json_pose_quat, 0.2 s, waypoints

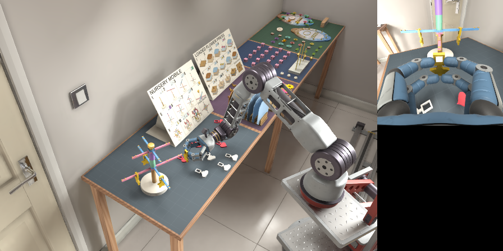R 650 -475 887, 97 9 -24, 9 -100 -1, 15, tips 18 -17 131, 18 14 131, -18 9 129, -18 -10 129. Base. Camera 1164 559 2047, -34 -68 -64, -89 45 0
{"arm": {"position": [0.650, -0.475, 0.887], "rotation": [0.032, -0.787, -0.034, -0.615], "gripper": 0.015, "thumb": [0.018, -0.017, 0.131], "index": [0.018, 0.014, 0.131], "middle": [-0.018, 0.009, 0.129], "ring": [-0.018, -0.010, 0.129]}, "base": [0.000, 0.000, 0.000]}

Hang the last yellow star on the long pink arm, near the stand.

{"arm": {"position": [0.650, -0.474, 0.887], "gripper": 0.001, "thumb": [0.018, -0.014, 0.130], "index": [0.018, 0.010, 0.129], "middle": [-0.018, 0.011, 0.130], "ring": [-0.018, -0.012, 0.130]}}
